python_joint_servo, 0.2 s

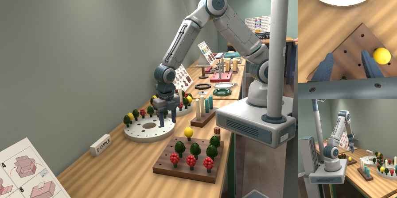R joints -58 33 19 109 -24 42 97, 223 459 139, 9 -1 -100, -9 -100 1, 51. Torso joints 613. Base. Camera -548 968 559, 83 -46 -31, -52 -85 -12
arm.servo_j([-1.004, 0.574, 0.338, 1.900, -0.412, 0.727, 1.697])
arm.gripper.move(0.051)
torso.move(0.613)
base.move(0.000, 0.000, 0.000)

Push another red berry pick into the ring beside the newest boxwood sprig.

arm.servo_j([-1.124, 0.604, 0.328, 1.840, -0.400, 0.766, 1.819])
